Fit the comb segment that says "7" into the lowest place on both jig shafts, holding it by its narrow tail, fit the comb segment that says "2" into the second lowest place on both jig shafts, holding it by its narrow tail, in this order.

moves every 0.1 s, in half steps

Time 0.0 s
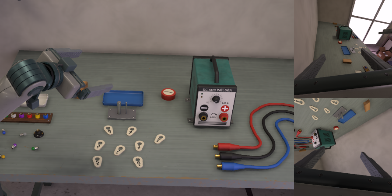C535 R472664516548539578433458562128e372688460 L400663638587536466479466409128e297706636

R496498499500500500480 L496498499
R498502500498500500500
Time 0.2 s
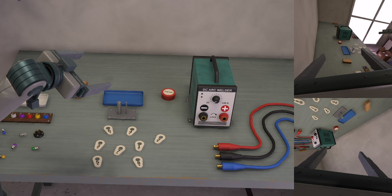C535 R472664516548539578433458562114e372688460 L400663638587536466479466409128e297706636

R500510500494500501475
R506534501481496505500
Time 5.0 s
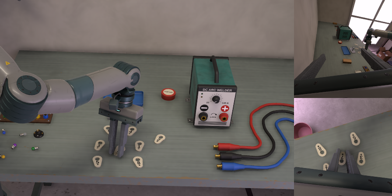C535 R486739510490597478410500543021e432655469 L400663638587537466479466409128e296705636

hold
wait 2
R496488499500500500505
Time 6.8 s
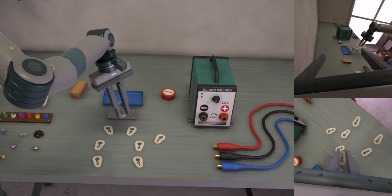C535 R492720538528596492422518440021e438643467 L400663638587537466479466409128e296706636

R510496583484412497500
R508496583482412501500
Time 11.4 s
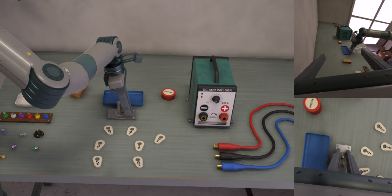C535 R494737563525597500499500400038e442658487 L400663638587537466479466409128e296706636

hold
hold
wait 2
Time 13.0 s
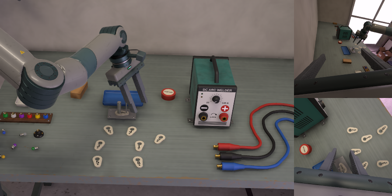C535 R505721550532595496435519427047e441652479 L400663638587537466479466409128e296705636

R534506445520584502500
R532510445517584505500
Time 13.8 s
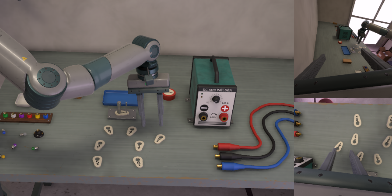C535 R515726533512599488401513507047e442659487 L400663638587537466479466409128e296706636

R518516454494574523500
R515514462492564521500
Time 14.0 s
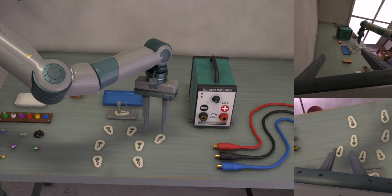C535 R518728529499599485406504533047e444659494 L400663638587537466479466409128e296706636

R509510473493546515500
R503504484494528509500
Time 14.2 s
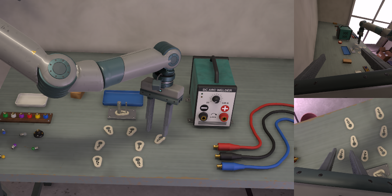C535 R519730527492598484411500545047e447658499 L400663638587537466479466409128e296706636

R499500492
hold
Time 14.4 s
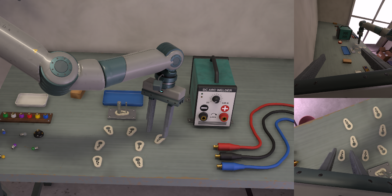C535 R519730526490598483413500548047e448658501 L400663638587537466479466409128e296706636

hold
hold
R498496500500500500500
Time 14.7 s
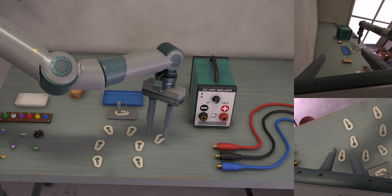C535 R519730526491598483413500549047e448658502 L400663638587537466479466409128e296706636

hold
R496498499500500500497
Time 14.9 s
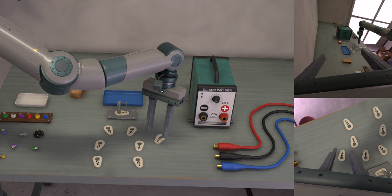C535 R519730526490598483413500549047e448658502 L400663638587537466479466409128e296706636

R496502499
R496512499500500500496
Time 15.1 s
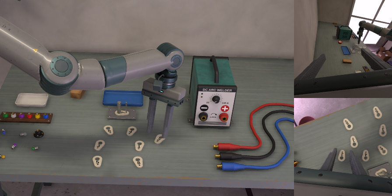C535 R519730526490598483413500549041e448658502 L400663638587537466479466409128e296706636

R498526500
R498536500500500500497
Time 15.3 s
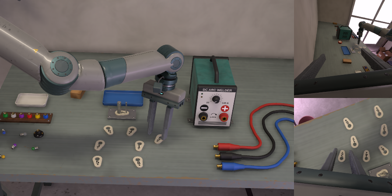C535 R519733526490598483413500548038e448658503 L400663638587537466479466409128e296706636

R498542500
R498536500
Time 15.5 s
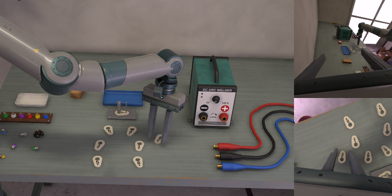C535 R519736526490598483413500549038e448659504 L400663638587537466479466409128e296706636

R496526499
R496514499e497512516
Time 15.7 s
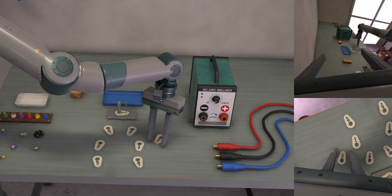C535 R519739526490598483413500549038e447660505 L400663638587537466479466409128e296706636

Re498508512
R496500499498500500497
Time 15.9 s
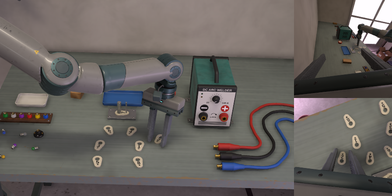C535 R519739526490598483413500548038e447661506 L400663638587537466479466409128e296706636

hold
hold
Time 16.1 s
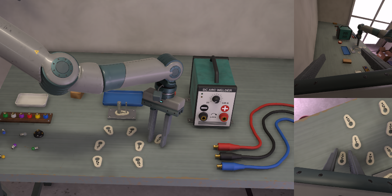C535 R519739526490598482413500549035e447661506 L400663638587537466479466409128e296706636

hold
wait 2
R498496500502500498465
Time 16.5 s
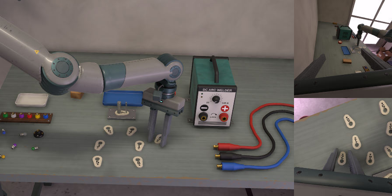C535 R519739526490598482413500549035e447661506 L400663638587537466479466409128e296706636

hold
hold
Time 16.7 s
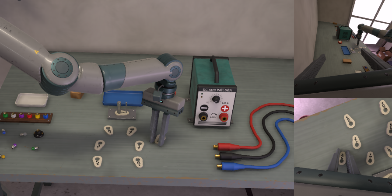C535 R519739526490598483413500549021e447661506 L400663638587537466479466409128e296706636

R496498499500500500500
hold
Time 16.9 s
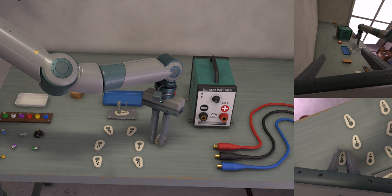C535 R519739526491598483413500549021e447661506 L400663638587537466479466409128e296706636

hold
hold
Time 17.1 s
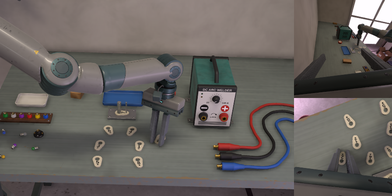C535 R519739526490598483413500549021e447661506 L400663638587537466479466409128e296706636

R496488499500500500505
R496476501
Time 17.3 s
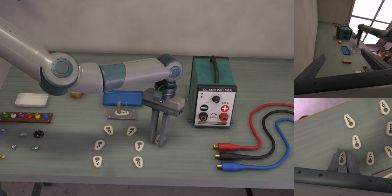C535 R519739526490598483413500549021e447661506 L400663638587537466479466409128e296706636

R498450502
R498426502500496498500
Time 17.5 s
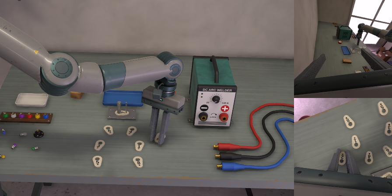C535 R519738526490598483413500549021e447660505 L400663638587537466479466409128e296706636

R494410509505484493500
R489408518510470488500
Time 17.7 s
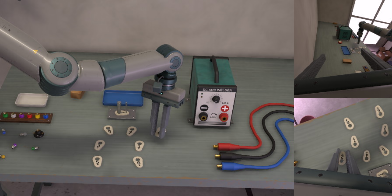C535 R519730526492598483411501546021e447658501 L400663638587537466479466409128e296706636

R483428529513452482500e477494425
R477452541514438478500e467500423
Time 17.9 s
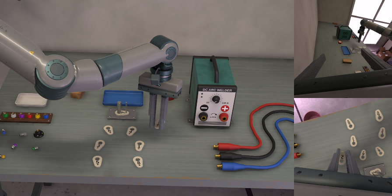C535 R518724528497599485408503540021e446657494 L400663638587537466479466409128e296706636

R473476550512428476500e462504426
R470488554509422473500e466498431
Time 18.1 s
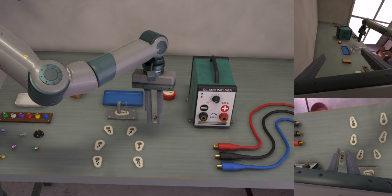C535 R517721531506599488403508523021e443657488 L399663638587537466479466409128e296706636

R468494555505418474500e470492438
R468496555500416478500e477488449
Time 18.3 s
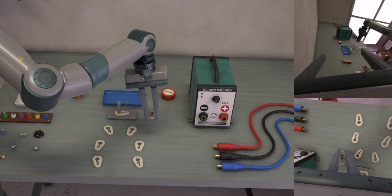C535 R514720536518598494402517496021e440657482 L400663638587537466479466409128e296706636

R466496555495416481500e485486461
R466496555491416484500e493484472
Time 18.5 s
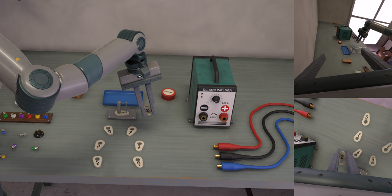C535 R512720541524597498407523472021e439656478 L400663638587537466479466409128e296706636

R462496556486416485500e499484484
R462496556484416489500e505484493
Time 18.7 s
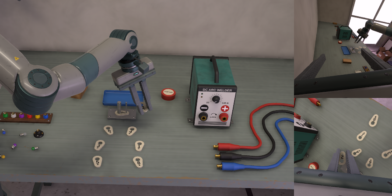C535 R509720545529596501417526450021e438654476 L400663638587537466479466409128e296706636

R458498555481416495500e511486504
R458498553478418498500e516490515
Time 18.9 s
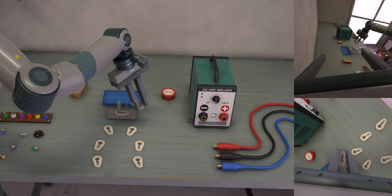C535 R506720550531595503432524431021e439653476 L400663638587537466479466409128e296706636

R458496551475418502500e520492524
R457498549473418505500e521498532
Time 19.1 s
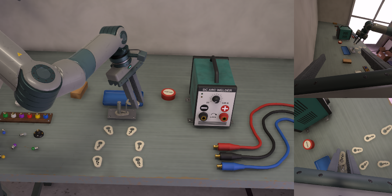C535 R503720553531595503445521419021e440652477 L400663638587537466479466409128e296706636

R457502549474422510500
R459508546475428514500
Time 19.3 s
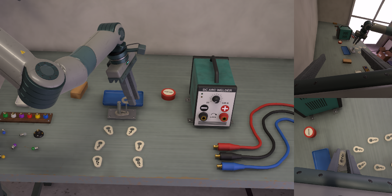C535 R500720557529596503465513407021e442652480 L400663638587537466479466409128e297706636

R467514535481442515500
R475516524486458512500
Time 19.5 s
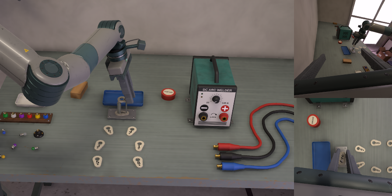C535 R496722561523597501488504401021e444653484 L400663638587537466479466409128e297706636

R483514513493474507500
R489510506
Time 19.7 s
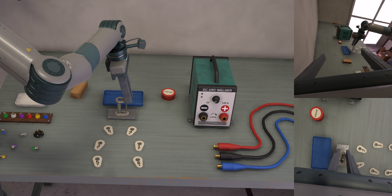C535 R495723563521598500497501400021e444653486 L400663638587537466479466409128e297706636

hold
hold
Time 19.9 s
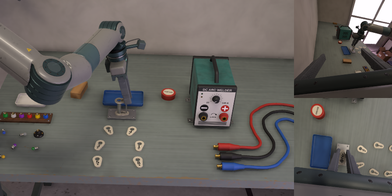C535 R494724563520598500499500400021e444653486 L400663638587537466479466409128e297706636

hold
hold
R498498500500500500490
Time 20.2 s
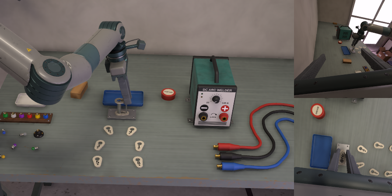C535 R494724563520598500499500400021e444654486 L400663638587537466479466409128e296706636

R500500500
hold
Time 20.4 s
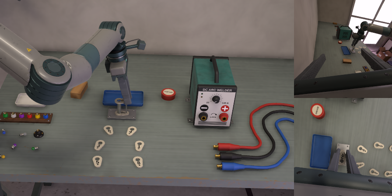C535 R494724563520598500499500400021e444654486 L400663638587537466479466409128e296706636

R498502500
hold
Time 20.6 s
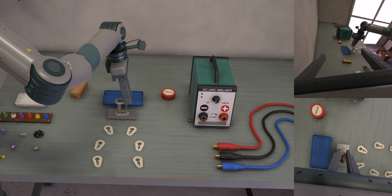C535 R494725563520598500499500400021e444654486 L400663638587537466479466409128e296706636

R496502499
hold
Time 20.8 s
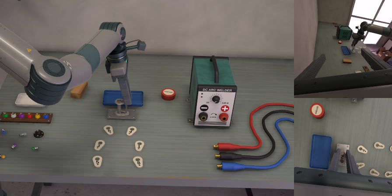C535 R494725563520598500499500400021e444654486 L400663638587537466479466409128e296706636

R498500502
R498500502
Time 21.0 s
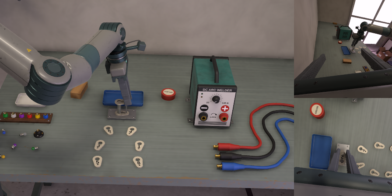C535 R494725563520598500499500400021e444654486 L400663638587537466479466409128e296706636

hold
R498500500
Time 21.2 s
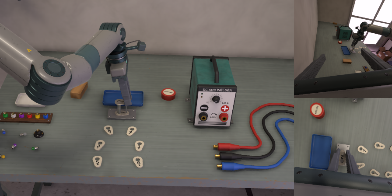C535 R494725563520598500499500400021e444654486 L400663638587537466479466409128e296706636

hold
hold
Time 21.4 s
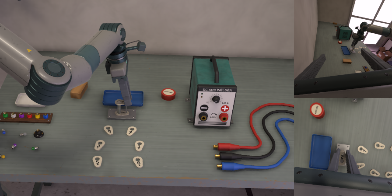C535 R494726563520598500499500400021e444654486 L400663638587537466479466409128e296706636

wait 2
R498498500
R498502500
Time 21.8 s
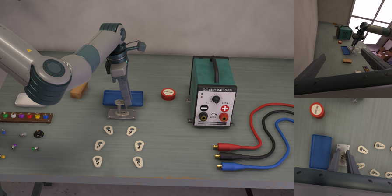C535 R494726563520598500499500400021e444654486 L400663638587537466479466409128e296706636

R498506500
R496512499
